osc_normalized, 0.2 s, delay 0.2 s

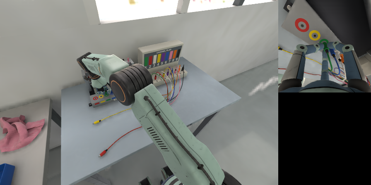R 621 165 77, 5 -15 -99, 30 -94 16, 13, tips 0 -10 142, 13 9 144, -14 10 145. Base. Camera 47 177 631, 62 -29 -73, -42 -91 0

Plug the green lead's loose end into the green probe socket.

[0.006, -0.009, 0.037, 0.067, 0.027, -0.001, 0.86, 0.000, -0.007, 0.000, 0.000, 0.000, 0.000, 0.010, -0.009, -0.002, 0.000, 0.000, 0.000]
